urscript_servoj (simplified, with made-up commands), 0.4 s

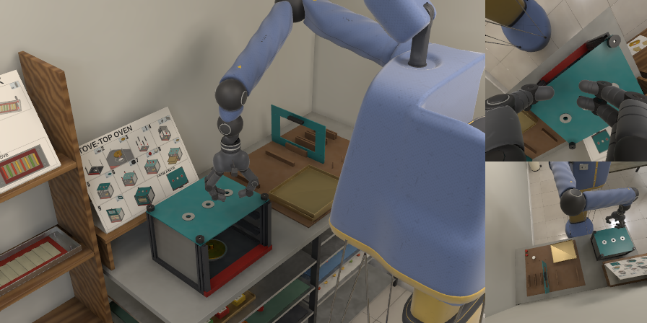R joints 102 4 -108 116 -69 3 152, 542 155 310, 1 1 -100, 66 75 1, 38, tips 0 -31 159, 15 30 160, -15 30 160. Torso joints 908. Base. Camera -581 1253 1440, 59 -60 -54, -72 -69 -2
servoj([1.7824, 0.0660, -1.8919, 2.0167, -1.2045, 0.0466, 2.6510])
rq_move(191)
set_thumb([0.000, -0.031, 0.159])
set_index([0.015, 0.030, 0.160])
set_middle([-0.015, 0.030, 0.160])
set_torso([0.908])
set_base([0.000, 0.000, 0.0000])

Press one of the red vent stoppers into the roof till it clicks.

servoj([1.7850, 0.2813, -1.9694, 2.1654, -1.1778, -0.0178, 2.5679])
rq_move(190)
set_base([0.000, 0.000, -0.0001])
